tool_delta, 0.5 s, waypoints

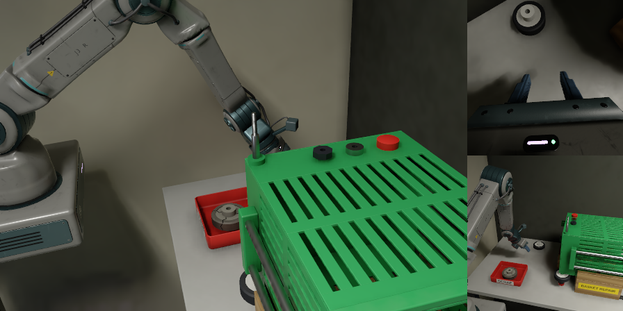R 110 592 935, 54 83 -14, -23 -1 -97, 52. Base. Camera 691, -3 47 88, 100 7 0

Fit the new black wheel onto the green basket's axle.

R645463601496505507500 B500500500
